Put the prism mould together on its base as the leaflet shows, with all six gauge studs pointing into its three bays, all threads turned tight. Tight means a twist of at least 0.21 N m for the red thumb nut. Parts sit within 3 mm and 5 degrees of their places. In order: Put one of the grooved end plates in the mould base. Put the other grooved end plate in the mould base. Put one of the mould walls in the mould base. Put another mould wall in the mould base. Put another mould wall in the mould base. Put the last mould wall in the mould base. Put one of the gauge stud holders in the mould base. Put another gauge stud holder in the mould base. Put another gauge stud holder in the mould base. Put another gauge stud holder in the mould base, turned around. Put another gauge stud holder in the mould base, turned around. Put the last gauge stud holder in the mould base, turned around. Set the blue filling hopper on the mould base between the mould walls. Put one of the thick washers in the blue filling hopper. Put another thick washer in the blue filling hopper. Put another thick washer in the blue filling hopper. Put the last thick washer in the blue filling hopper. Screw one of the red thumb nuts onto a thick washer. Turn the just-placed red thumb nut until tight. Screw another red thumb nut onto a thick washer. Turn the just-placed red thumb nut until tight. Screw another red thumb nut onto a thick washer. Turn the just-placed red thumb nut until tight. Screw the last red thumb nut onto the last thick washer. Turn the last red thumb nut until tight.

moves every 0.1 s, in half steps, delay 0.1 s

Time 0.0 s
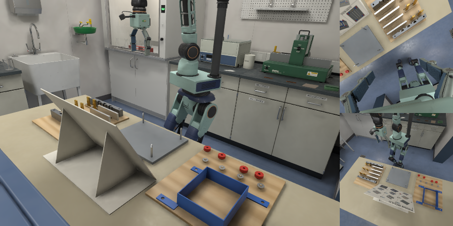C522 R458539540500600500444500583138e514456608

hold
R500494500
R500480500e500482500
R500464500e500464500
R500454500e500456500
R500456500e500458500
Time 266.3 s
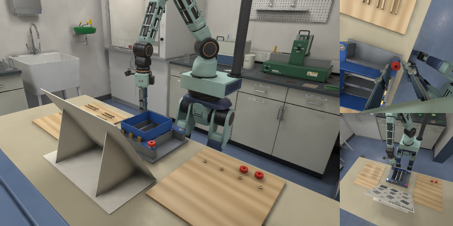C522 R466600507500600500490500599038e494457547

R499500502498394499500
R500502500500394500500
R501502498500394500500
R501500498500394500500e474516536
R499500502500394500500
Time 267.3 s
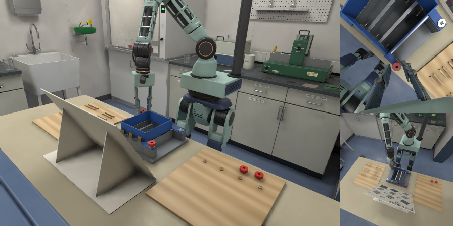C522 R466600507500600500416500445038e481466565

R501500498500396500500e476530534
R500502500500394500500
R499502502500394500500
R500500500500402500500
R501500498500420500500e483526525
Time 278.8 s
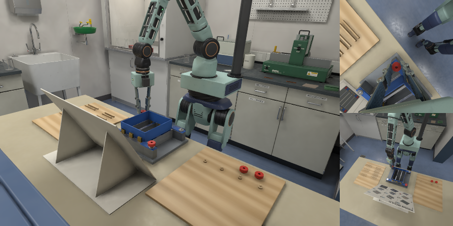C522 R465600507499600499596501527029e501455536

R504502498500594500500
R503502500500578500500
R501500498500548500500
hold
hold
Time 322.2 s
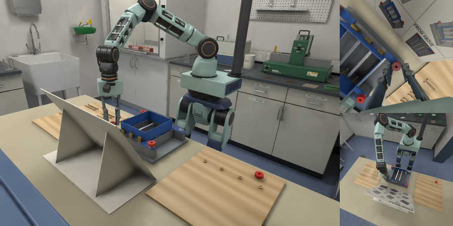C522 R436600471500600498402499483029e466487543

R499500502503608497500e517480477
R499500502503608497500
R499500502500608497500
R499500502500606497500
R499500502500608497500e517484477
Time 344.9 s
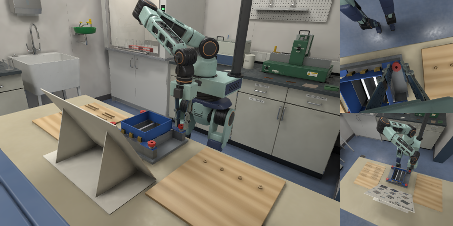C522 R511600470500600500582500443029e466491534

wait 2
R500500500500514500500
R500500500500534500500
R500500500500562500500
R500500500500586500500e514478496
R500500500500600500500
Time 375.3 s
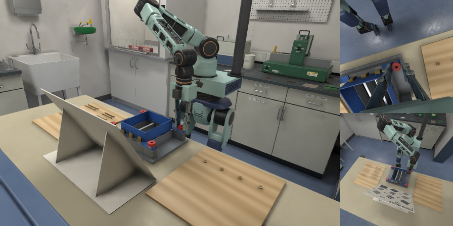C522 R511601470501600500565499424029e469486532

R500500500500596500500
R500500500500602500500e523470491
R500500500502604501500
R500500500502604501500e528470489
R499500502502602501500
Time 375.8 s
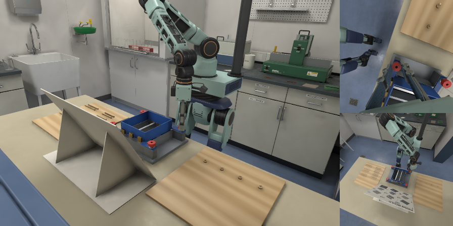C522 R512601469500600499475499403029e476478530

R499500502500604500500
R499500502501604498500e532470488
R499500502501604498500
R500502503503604500500e533474486
R500502503503604500500
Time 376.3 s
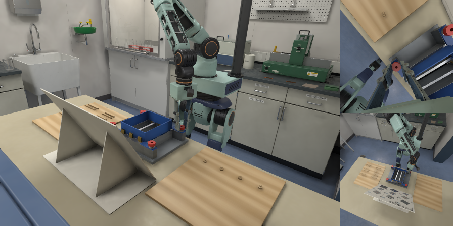C522 R511601469500600499405499468029e485469527

R500502503501604498500e533478486
R500502503501606498500
R500502503501606498500
R500502503501604498500e535482487
R500502503501604498500
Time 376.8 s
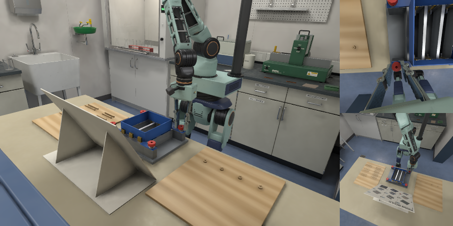C522 R511601469500600499428500569029e496463523

R500500503501600498500
R500500503500572500500
R502500501500540500500e511496496
R502500501500528500500
R502500501500526500500
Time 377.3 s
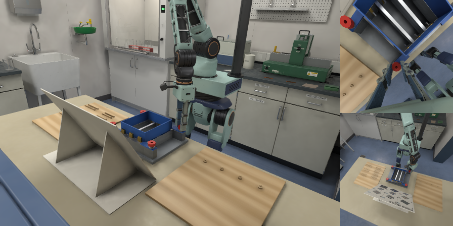C522 R511601469500600499471501596029e502460521

R502500501500526500500
R502500501500526500500
R502500501500538500500
R502500501500552500500
R502500501500554500500
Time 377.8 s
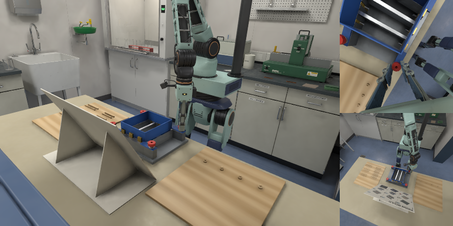C522 R511601469500600499506501600029e506459519

R502500501500552500500e510496495
R502500501500550500500
R502500501500548500500
R502500501500548500500
R502500501500548500500
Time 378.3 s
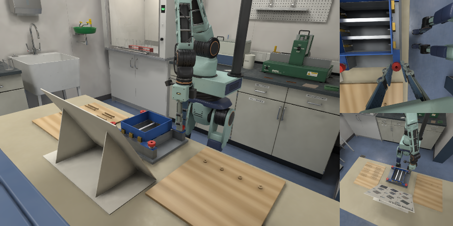C522 R511601469500600499551501586029e510457518

R500500500500498500500
hold
hold
hold
hold
R500500500500520500500
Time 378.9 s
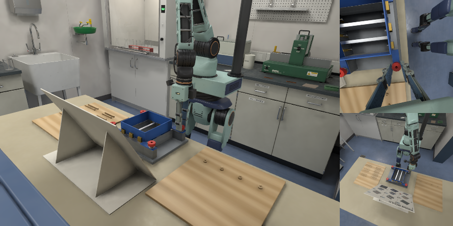C522 R511601469500600500551501586029e510457518

R500500500500538500500
R500500500500530500500
hold
hold
R500500500500514500500
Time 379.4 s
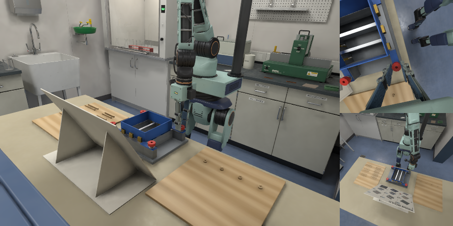C522 R511601469500600500565501576029e512457517

R500500500500526500500
R500500500500520500500
hold
hold
R500500500500502500513
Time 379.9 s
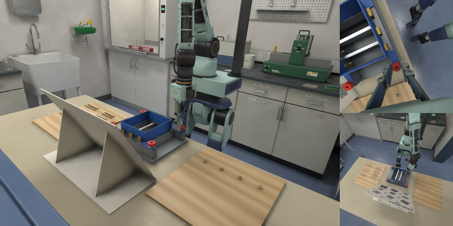C522 R511601469500600500574501568029e513457516

hold
hold
hold
hold
hold
R500478500
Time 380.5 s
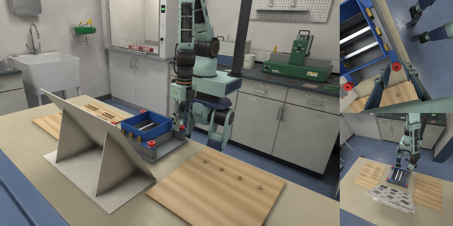C522 R511601469500600500574501567042e513457516

R500452500e507478538
R500422500e517466557
R498402499e532460567
R500406500e537466561
R500420500
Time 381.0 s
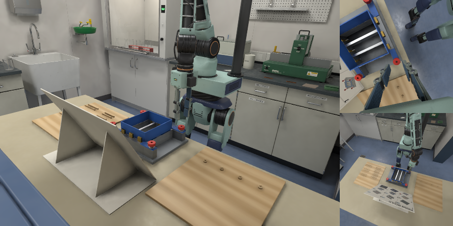C522 R511582469499600499574501567042e520448531

R500442500
R501460498
R501476498
R500486500
hold
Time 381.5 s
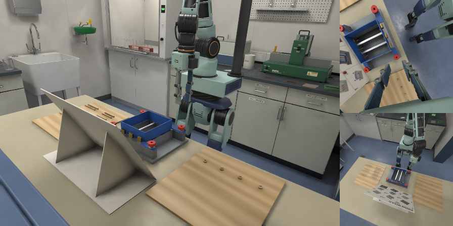C522 R512570469500600499574501567042e525445537

R498498499
hold
hold
hold
hold
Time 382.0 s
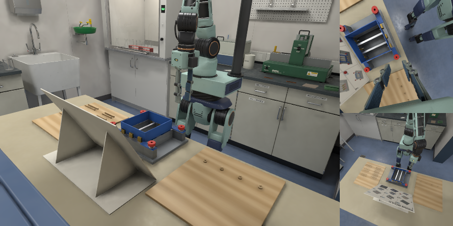C522 R511569469500600500574501567042e525445537

hold
hold
hold
hold
hold
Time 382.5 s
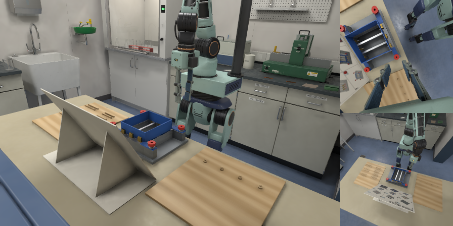C522 R511569469500600500574501567042e525445537

done
